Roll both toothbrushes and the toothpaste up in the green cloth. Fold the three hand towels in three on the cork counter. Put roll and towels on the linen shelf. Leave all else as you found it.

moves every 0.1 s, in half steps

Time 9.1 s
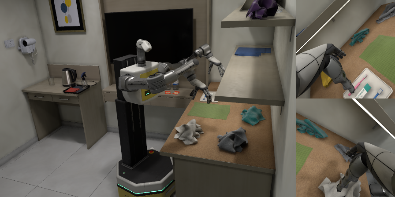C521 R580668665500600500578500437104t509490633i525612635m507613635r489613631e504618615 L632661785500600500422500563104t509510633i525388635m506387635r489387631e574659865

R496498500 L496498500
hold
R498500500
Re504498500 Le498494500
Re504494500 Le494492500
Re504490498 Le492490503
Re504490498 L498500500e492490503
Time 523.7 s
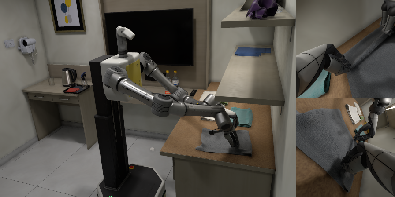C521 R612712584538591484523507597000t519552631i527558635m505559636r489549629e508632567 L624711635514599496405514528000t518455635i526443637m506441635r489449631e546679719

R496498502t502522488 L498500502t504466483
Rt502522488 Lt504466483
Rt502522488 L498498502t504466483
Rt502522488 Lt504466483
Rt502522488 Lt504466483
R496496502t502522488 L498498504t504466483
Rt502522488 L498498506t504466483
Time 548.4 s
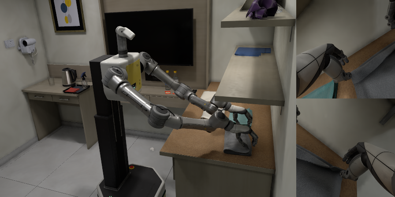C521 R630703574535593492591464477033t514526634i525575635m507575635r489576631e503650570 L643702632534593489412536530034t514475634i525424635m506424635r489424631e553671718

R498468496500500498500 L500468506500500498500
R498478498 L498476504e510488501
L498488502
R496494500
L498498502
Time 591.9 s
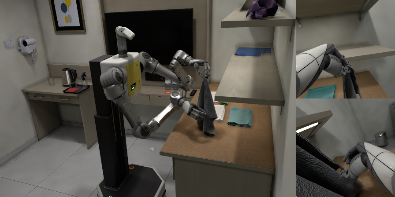C521 R577678630590538480478500402029t515528634i525573635m506574635r489575631e475700624 L582621646524575439411543518000t517461635i526447635m508446637r489449632e563661737

R502498496500484500500e492502471 Lt505464483
R502500494502480500500 Lt505464483
R502498494502480500500 Lt505464483
R504498494500480500500 Lt505464483
R508498493500480498500 Lt505464483
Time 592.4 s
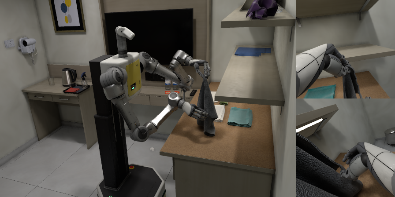C521 R579678629592539495495500400029t515528634i525573635m506574635r489575631e471700617 L582621646524575439411543518000t517461635i526447635m508446637r489449632e563661737

R509498491500480498500 Lt505464483
R509498489500480500500e493494456 Lt505464483
R507498491500482500500 Lt505464483
R506498494500488500500 Lt505464483
R502500496500494500500 Lt505464483
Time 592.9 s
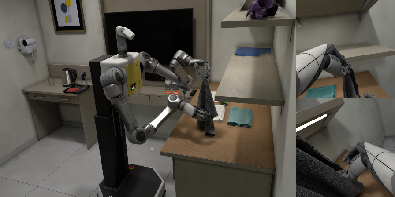C521 R582679628592539508509500400029t515528634i525573635m506574635r489575631e469700608 L582621645524575439411543518000t517461635i526447635m508446637r489449632e563661737

Lt505464483
R498498500 Lt505464483
Lt505464483
Lt505464483
Lt505464483
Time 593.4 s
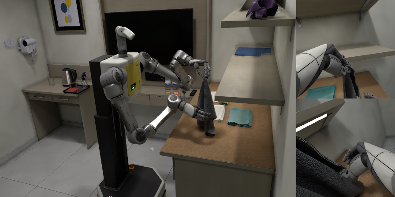C521 R582678628592538509509500400029t515528634i525573635m506574635r489575631e469699608 L582621646524575439411543518000t517461635i526447635m508446637r489449632e563661737

Lt505464483
Lt505464483
Lt505464483
Lt505464483
Lt505464483
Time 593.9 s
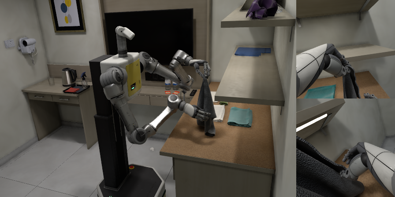C521 R582678628592538509509500400029t515528634i525573635m506574635r489575631e469699608 L582621646524575439411543518000t517461635i526447635m508446637r489449632e563661737

Lt505464483
Lt505464483
Lt505464483
Lt505464483
Lt505464483
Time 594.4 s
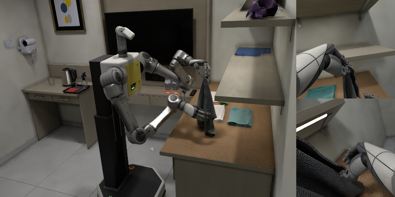C521 R582679628592538509509500400029t515528634i525573635m506574635r489575631e469699608 L582621646524575439411543518000t517461635i526447635m508446637r489449632e563661737

Lt505464483
Lt505464483
Lt505464483
Rt500501500i500499500m500498500r500498500 Lt505464483
Rt501504500i500496500m500495500r500495500 Lt505464483
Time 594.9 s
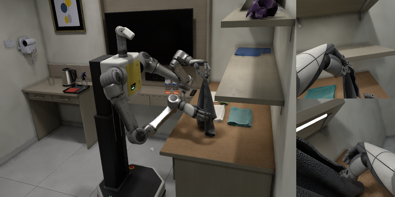C521 R582679628592538509509500400028t515528634i525573635m506572635r489573631e469700608 L582621646524575439411543518000t517461635i526447635m508446637r489449632e563661737

Rr500495500 Lt505464483
Rt501504500i500496500m500495500r500495500 Lt505464483
Rt500503500i500496500m500495500r500495500 Lt505464483
Rt500503500i500496500m500495500r500495500 Lt505464483
Rt500503500i500496500m500495500r500495500 Lt505464483
